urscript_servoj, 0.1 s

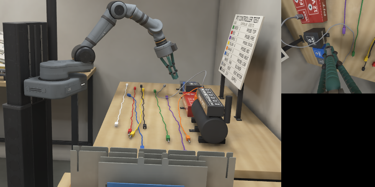R joints -56 14 30 90 -22 42 73, 557 444 980, 38 18 -90, -50 -79 -37, 6. Torso joints 725. Base. Camera 1033 -1457 1347, -33 92 -23, 94 34 3
servoj([-0.9701, 0.2484, 0.5214, 1.5740, -0.3863, 0.7318, 1.2742])
rq_move(242)
set_torso([0.725])
set_base([0.000, 0.000, 0.0000])

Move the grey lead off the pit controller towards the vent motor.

servoj([-0.9631, 0.2510, 0.5156, 1.5892, -0.3785, 0.7184, 1.2667])
rq_move(199)
set_base([0.000, 0.000, 0.0001])
